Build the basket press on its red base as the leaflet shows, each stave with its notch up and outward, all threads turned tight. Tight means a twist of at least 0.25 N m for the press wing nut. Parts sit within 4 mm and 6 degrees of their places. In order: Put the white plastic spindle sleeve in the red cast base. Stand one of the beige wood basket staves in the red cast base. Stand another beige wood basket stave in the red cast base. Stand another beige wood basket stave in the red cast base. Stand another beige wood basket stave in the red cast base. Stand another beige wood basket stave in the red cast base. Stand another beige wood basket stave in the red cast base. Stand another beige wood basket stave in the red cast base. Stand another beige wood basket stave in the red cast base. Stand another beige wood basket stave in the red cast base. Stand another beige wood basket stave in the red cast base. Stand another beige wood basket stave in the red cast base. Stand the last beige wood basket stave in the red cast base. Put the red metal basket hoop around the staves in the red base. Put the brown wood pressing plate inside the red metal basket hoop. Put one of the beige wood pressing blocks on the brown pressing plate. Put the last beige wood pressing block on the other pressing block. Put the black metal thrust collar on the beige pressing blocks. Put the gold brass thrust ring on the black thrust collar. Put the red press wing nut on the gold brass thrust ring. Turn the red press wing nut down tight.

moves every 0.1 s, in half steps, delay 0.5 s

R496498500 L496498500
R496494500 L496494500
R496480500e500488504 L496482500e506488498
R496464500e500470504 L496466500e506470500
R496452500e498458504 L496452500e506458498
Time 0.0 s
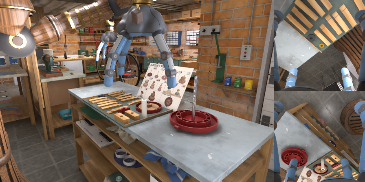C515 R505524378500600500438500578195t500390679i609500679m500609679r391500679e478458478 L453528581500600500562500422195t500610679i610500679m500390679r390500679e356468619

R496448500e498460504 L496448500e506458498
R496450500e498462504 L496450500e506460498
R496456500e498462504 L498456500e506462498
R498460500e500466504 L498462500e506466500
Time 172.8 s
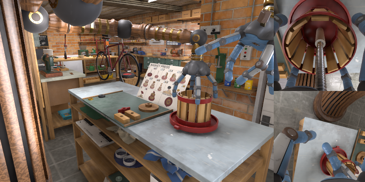C515 R575528385455589493486501599027t500476679i646500658m500523679r354500657e546436310 L574569476500600500599500485187t500604679i603500679m500397679r397500679e481483523

L496454502t500491500i493500500m500507500r507500500e504488496
L494416502t500488500i489500500m500511500r511500500
L488388506t500490499i490500499m500510499r510500499
L482376512t500494499i490500499m500510499r510500499
L466392528t500496500i489500500m500511500r511500500
L446422550t500496500i488500500m500512500r512500500
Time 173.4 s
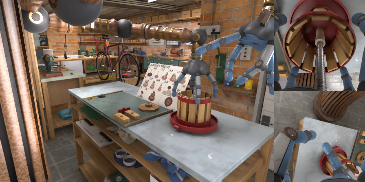C515 R576528386455589493486501599027t500476679i646500658m500523679r354500657e546436310 L574564476500600500599500485181t500600679i600500679m500400679r399500679e481482524

L426462570t500494500i488500500m500513500r513500500
L412498582500498502500t500492500i488500500m500512500r512500500
L412538582t500491500i488500500m500512500r512500500
L418566578t500491500i488500500m500512500r512500500
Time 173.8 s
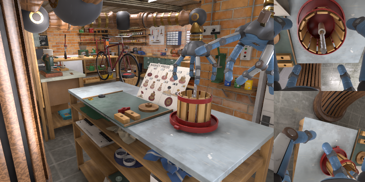C515 R575528385455589493486500599027t500476679i646500658m500523679r354500657e546435310 L571540479501600500599499485157t500589679i587500679m500413679r413500679e477469529

L422582572t500491500i488500500m500512500r512500500e430552562
L422586570t500491500i488500500m500512500r512500500
L422588570t500490500i488500500m500512500r512500500
L424586570t500488500i488500500m500512500r512500500
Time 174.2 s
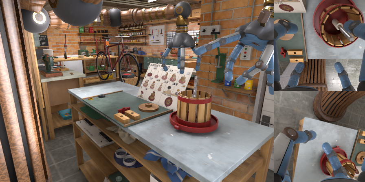C515 R575528386455589493486500599027t500476679i646500658m500523679r354500657e546436310 L554539495502600501599499486134t500581679i573500679m500427679r427500679e462467548

L424588570t500488500i488500500m500512500r512500500
L426588566t500488500i488500500m500512500r512500500
L438588556t500488500i489500500m500511500r511500500
L454586542t500488500i495500500m500505500r505500500
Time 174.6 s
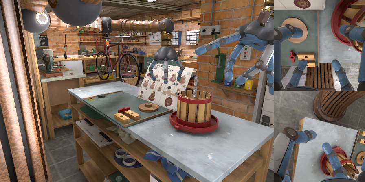C515 R576528385455589493486500599027t500476679i646500658m500523679r354500657e546436310 L535560513501600500599499486105t500568679i557500679m500443679r443500679e445477561

L470570526t500488500i495500500m500504500r504500500
L482548514t500499499i497500499m500503499r503500499
L490524506t500498499i491500498m500509498r509500498
Lt500496500i499500500m500501500r501500500
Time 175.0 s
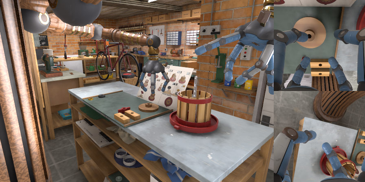C515 R575528386456589493486500599027t500476679i646500658m500523679r354500657e546436310 L521580526500600500599500486076t500553679i544500679m500457679r456500679e429487569

Lt500496500i497500499m500502499r502500499
Lt500493499i494500498m500506498r506500498
L498500502t500498501i503500501m500498501r498500501
L498514502t500499500i499500500m500501500r501500500
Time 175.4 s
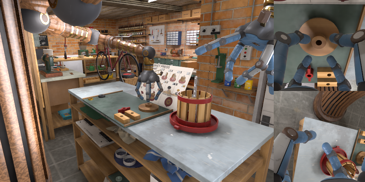C515 R576528385455589493486500599027t500476679i646500658m500523679r354500657e546436310 L518589529500600500599500486065t500547678i538500678m500462678r462500678e425493569

L498528500t500501501i506500502m500494502r494500502e502526494
L498536500
L496538500
L496528502
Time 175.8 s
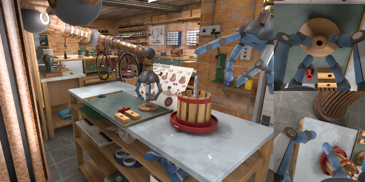C515 R575528385456589493486501599027t500476679i646500658m500523679r354500657e546436310 L518589529500600500599500486056t500540678i535500677m500465677r465500677e425493570

L496514500t500497500i497500500m500503500r503500500
L498504498t500495500i495500500m500505500r505500500
Lt500495500
Lt500495500i495500500m500505500r505500500
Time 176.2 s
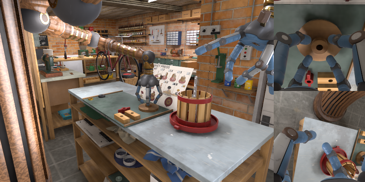C515 R575528386456589493486501599027t500476679i646500658m500523679r354500657e546436310 L518597529500600500599500486062t500541679i540500679m500460679r460500679e425498568

Lt500495500i495500500m500505500r505500500
Lt500495500i495500500m500505500r505500500
Lt500495500i495500500m500505500r505500500
Lt500495500i495500500m500505500r505500500
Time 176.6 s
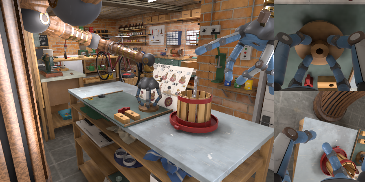C515 R575528385456589493486501599027t500476679i646500658m500523679r354500657e546436310 L518599529500600500599500486054t500537679i537500679m500463679r463500679e425499568

Lt500499500i495500500m500505500r505500500
Lt500497498i496500498m500504498r504500498
Lt500492496i489500494m500511494r511500494
Lt500486493i482500490m500518490r518500490
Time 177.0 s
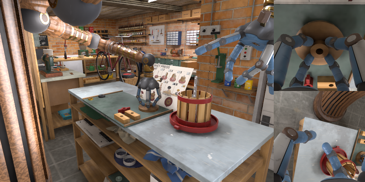C515 R575528386456589493486501599027t500476679i646500658m500523679r354500657e546436310 L518599529500600500599500486043t500531679i531500679m500469679r468500679e425499568

L496494500t500485493i479500489m500520489r521500489
L496472500i480500490m500520490r520500490
L500444500
L508414490
L522396476
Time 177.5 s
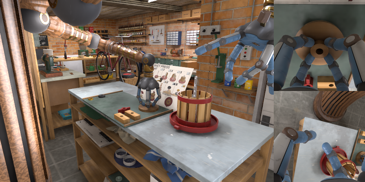C515 R575528386456589493486501599027t500476679i646500658m500523679r354500657e546436310 L518599529500600500599500486039t500530678i529500678m500471678r471500678e425499568

L542394456
L558402444
L564408438
L564408438
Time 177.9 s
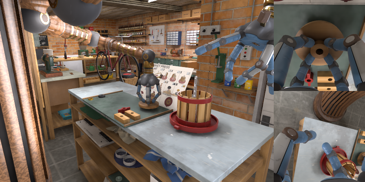C515 R575528386455589493486501599027t500476679i646500658m500523679r354500657e546436310 L519588529501600500599499486038t500529678i529500678m500471678r471500678e425493569

L562408438
L562408438
L560408438
L562408438e568466444
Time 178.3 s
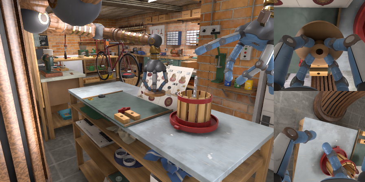C515 R576528385455589493486501599027t500476679i646500658m500523679r354500657e546436310 L531566517500600500599500486038t500529678i529500678m500471678r471500678e438481565

L562418438
L562434438
L560454440
L560470442
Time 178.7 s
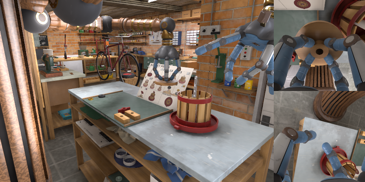C515 R575528386456589493486501599027t500476679i646500658m500523679r354500657e546436310 L546546504500600500599500486038t500529678i529500678m500471678r471500678e454471554

L558488444500500498500
L554502446
L542508456i481501490m499519491r520501490
L528504470
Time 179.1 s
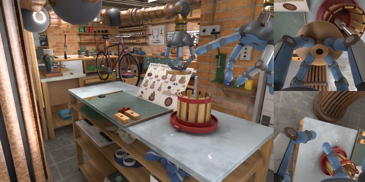C515 R576528385455589493486501599027t500476679i646500658m500523679r354500657e546435310 L562531488499600500599501486038t500529678i529500678m500471678r471500678e468464541

L512500486
hold
hold
L496498502
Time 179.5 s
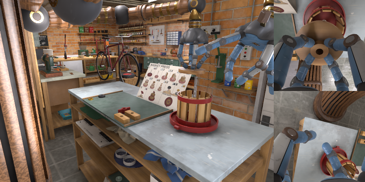C515 R576528385456589493486501599027t500476679i646500658m500523679r354500657e546435310 L573532478499600500599501486038t500529678i529500678m500471678r471500678e479464526

hold
L496502498500500498500
L496504498
L496508500498500498500
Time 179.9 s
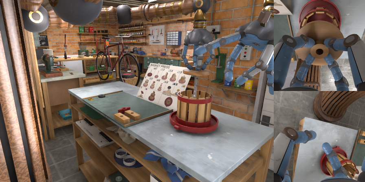C515 R575528386456589493486501599027t500476679i646500658m500523679r354500657e546435310 L575532476500600500599500486038t500529678i529500678m500471678r471500678e481465524

L496512500
L496514500500500498500
L496516498
L496522498
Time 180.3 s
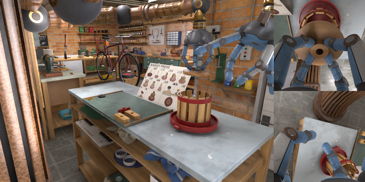C515 R576528385455589493486500599027t500476679i646500658m500523679r354500657e546435310 L575533476501600500599499486038t500529678i529500678m500471678r471500678e481465524

L496530498
L496538500
L496544500
L496550500
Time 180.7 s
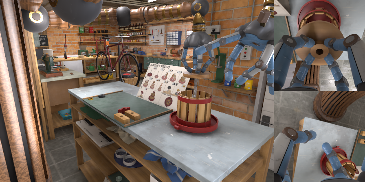C515 R575528386456589493486501599027t500476679i646500658m500523679r354500657e546435310 L575536476502600500599498486038t500529678i529500678m500471678r471500678e480467525

L496552500
L496550500
L496550500
L496550500500500498500
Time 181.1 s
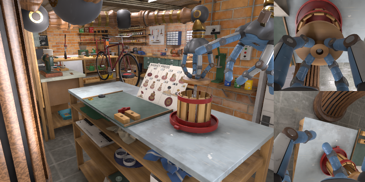C515 R575528385456589493486501599027t500476679i646500658m500523679r354500657e546435310 L575545476502600500599498486038t500529678i529500678m500471678r471500678e480472525

L496550502
L496542500
L496532500
L496520500
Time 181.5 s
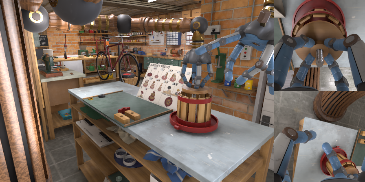C515 R575528386456589493486501599027t500476679i646500658m500523679r354500657e546435310 L575557476502600500599498486038t500529678i529500678m500471678r471500678e481478524

L496508502
Li481502491
hold
hold
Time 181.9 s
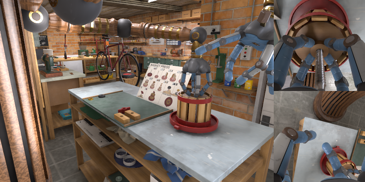C515 R575528386456589493486501599027t500476679i646500658m500523679r354500657e546435310 L575568476502600500599498486038t500529678i529500678m500471678r471500678e481483524

L498500500t500489495i486501494m500514494r515501493
Lt500496498i495500498m500505498r505500498
Lt500501500i501500500m500499500r499500500
Lt500501500i501500500m500499500r499500500
L496500500t500502500i502500500m500498500r498500500
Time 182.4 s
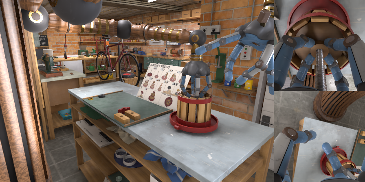C515 R575528385456589493486501599027t500476679i646500658m500523679r354500657e546435310 L575569476502600500599498486038t500529678i529500678m500472678r471500678e481484524

Lt500502500i502500500m500498500r498500500
Lt500506500i506500500m500494500r494500500
Lt500507500i509500500m500490501r491500500
Li510500500m500489501r490500500
Li509500500m500490501r492500500
Li504500500m500492501r496500500
L496498500i500500501r501500500
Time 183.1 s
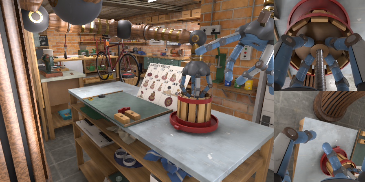C515 R575528386455589493486501599027t500476679i646500658m500523679r354500657e546435310 L575569476502600500599498486045t500533679i532500678m500469678r467500678e481484524

L496490500t500498499i497500499m500502499r503500499
L496458500t500493498i490500497m500511497r510500497
L498420502t500489496i484500494m500518494r515500495
L498390500t500490496i486500495m500516495r514500495
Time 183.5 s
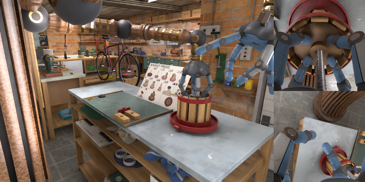C515 R575528385456589493486501599027t500476679i646500658m500523679r354500657e546435310 L575569476502600500599498486059t500539679i541500678m500460678r458500678e481484524

L494378498t500505502i505500503m500495503r495500503e502448496
L486382502500500502500t500510504i511500505m500489505
L474396506t500511504i512500505m500487505r488500505
L454418512t500511501i512500502m500488502r489500502
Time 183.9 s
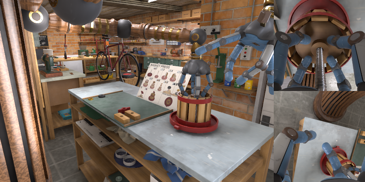C515 R576528386455589493486501599027t500476679i646500658m500523679r354500657e546435310 L575563476503600500599497486052t500535677i536500677m500463677r463500677e480479525

L430444518t500511500i511500500m500489500r489500500
L406472524t500508500i509500500m500491500r491500500
L388492528
L376506530
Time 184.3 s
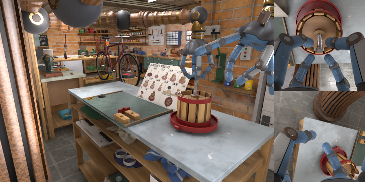C515 R575528385456589493486501599027t500476679i646500658m500523679r354500657e545436310 L573538476503600500599497486053t500537678i536500678m500464678r464500678e479466527

L374512530498500504500e428510572
L378520528e430518564
L386530526e432522556
L396546524500500504500e434530550
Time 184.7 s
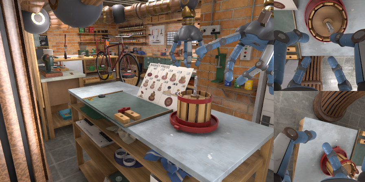C515 R575528386455589493486500599027t500476679i646500658m500523679r354500657e546436310 L557528480503600500599497486076t500548679i548500679m500453679r453500679e466461542

L406560522
L418578520
L430592516500500504500
L440606514
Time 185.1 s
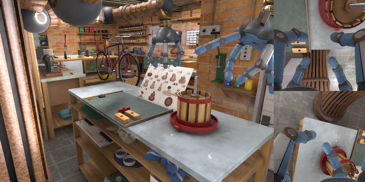C515 R575528386455589493486500599027t500476679i646500658m500523679r354500657e546436310 L528532487503600500599497486077t500548679i549500679m500451679r452500679e449463558

L446614512
L448614512
L450610512e464570510
L452602510
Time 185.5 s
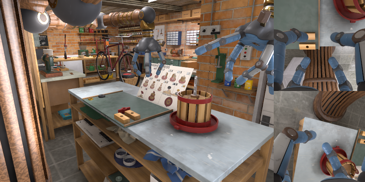C515 R575528385456589493486500599027t500476679i646500658m500523679r354500657e546436310 L512546491502600500599498486077t500548679i549500679m500451679r452500679e436472566

L458592508500500500500
L468570506
L478546504
L488522504500500500500
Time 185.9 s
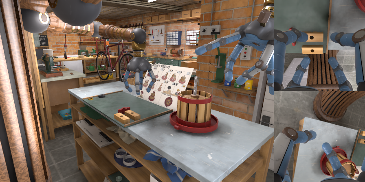C515 R576528385455589493486500599027t500476679i646500658m500523679r354500657e546436310 L501571494500600500599500486077t500548679i549500679m500451679r451500679e428486569

hold
L498498500
hold
L498500500
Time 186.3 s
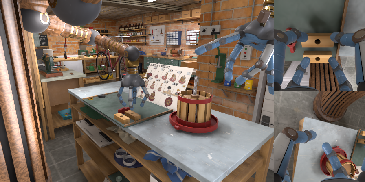C515 R575528386456589493486500599027t500476679i646500658m500523679r354500657e546436310 L493590496500600500599500486077t500548679i549500679m500451679r451500679e423495570

L498514500
L496528500
L496540500
L496542500
L496532498
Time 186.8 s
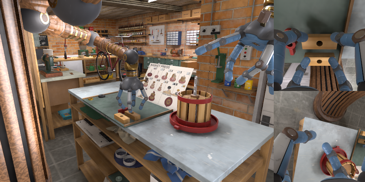C515 R575528385455589493486501599027t500476679i646500658m500523679r354500657e546436310 L492591496500600500599500486077t500548679i549500679m500451679r451500679e423496570

L498518500t500497500i497500500m500503500r503500500
L498506500t500495500i495500500m500505500r505500500
Lt500495500
Lt500495500i495500500m500505500r505500500
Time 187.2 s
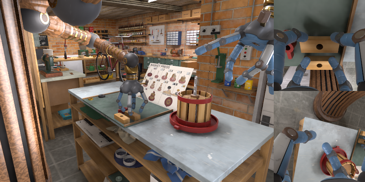C515 R575528386456589493486501599027t500476679i646500658m500523679r354500657e546436310 L492598496500600500599500486077t500548679i549500679m500451679r451500679e423500568

Lt500495500i495500500m500505500r505500500
Lt500495500i495500500m500505500r505500500
Lt500495500i495500500m500505500r505500500
Lt500499500i499500500m500501500r501500500
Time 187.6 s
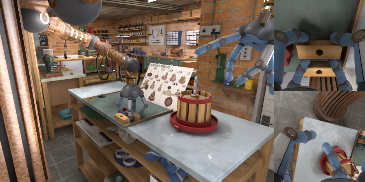C515 R575528385456589493486501599027t500476679i646500658m500523679r354500657e546436310 L492602496500600500599500486071t500545679i546500679m500454679r454500679e423502568

Lt500496498i494500498m500506498r506500498
Lt500492496i489500495m500511495r512501495
L496496500t500489496i485499494m501515494r516501494
L496472500
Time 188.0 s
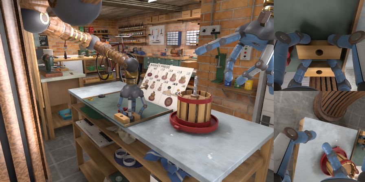C515 R575528386456589493486501599027t500476679i646500658m500523679r354500657e546436310 L492602496500600500599500486060t500539679i540500679m500460679r459500679e423502568

L500442500t500492497i489496496m503511496r513504495
L518414496m504510496r513506495
L538398490i491494497r513507495
L566398482i491493497m505510497r513508495
L586406478
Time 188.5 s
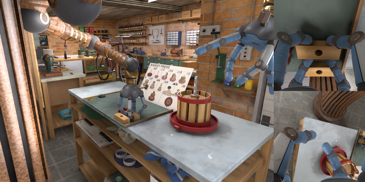C515 R575528386455589493486501599027t500476679i646500658m500523679r354500657e546436310 L492601496500600500599500486053t500536678i536503677m498464677r462497678e423500568

L594410476i490492497r513509495e576464466
L596410476
L594412476i490491496m506510496r513510495
L592410476
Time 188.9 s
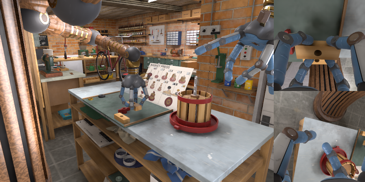C515 R575528386456589493486501599027t500476679i646500658m500523679r354500657e546436310 L499582495500600500599500486052t500536678i536503677m497464677r463497678e430489568

L592410476i491491496m507509496r512510495
L592412476
L592420478i491490496m508509496
L590432478
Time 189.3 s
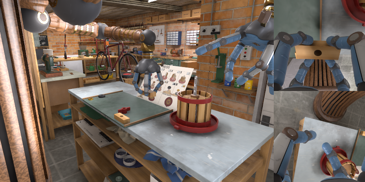C515 R576528386455589493486501599027t500476679i646500658m500523679r354500657e546436310 L520562489500600500599500486052t500536678i536503678m497464678r462497678e447480560

L588450478
L586468478m509510496
L584490480
L578504482
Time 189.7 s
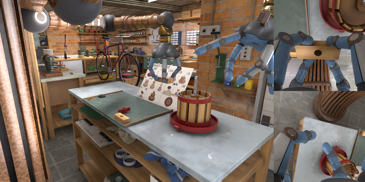C515 R575528385456589493486501599027t500476679i646500658m500523679r354500657e546435310 L541543484499600500599501486052t500536678i536502678m497464677r462498678e462469548

L562508486m510509496
L542508490
L518504496
hold
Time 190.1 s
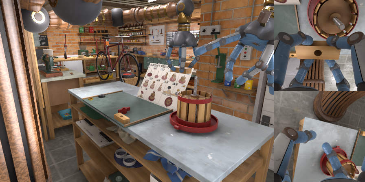C515 R575528385456589493486501599027t500476679i646500658m500523679r354500657e546435310 L564534478499600499599501486053t500536678i536502678m497464677r462498678e475466533

hold
hold
L498504500500496498500
L498508498500492498500
